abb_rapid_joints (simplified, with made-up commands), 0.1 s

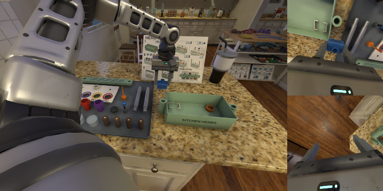R joints 152 56 -126 97 -57 105 -145, 380 -319 340, 0 0 -100, 0 100 0, 110. L joints -48 137 32 89 122 -68 63, 481 327 140, 0 0 -100, -63 78 1, 49. Torso joints 471. Base. Head 46 40. Camera 99 61 438, 53 55 -64, 72 -69 0
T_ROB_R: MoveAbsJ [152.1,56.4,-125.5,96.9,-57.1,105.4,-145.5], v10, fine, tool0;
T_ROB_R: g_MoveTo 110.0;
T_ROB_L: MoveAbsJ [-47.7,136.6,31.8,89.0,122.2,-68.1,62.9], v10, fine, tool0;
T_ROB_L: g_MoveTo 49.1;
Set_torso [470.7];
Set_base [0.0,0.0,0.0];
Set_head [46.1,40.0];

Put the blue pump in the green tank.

T_ROB_R: MoveAbsJ [152.1,56.4,-125.5,96.8,-57.0,105.3,-145.5], v10, fine, tool0;
T_ROB_L: MoveAbsJ [-53.6,141.9,37.4,87.4,121.9,-66.6,69.0], v300, fine, tool0;
T_ROB_L: g_MoveTo 38.0;
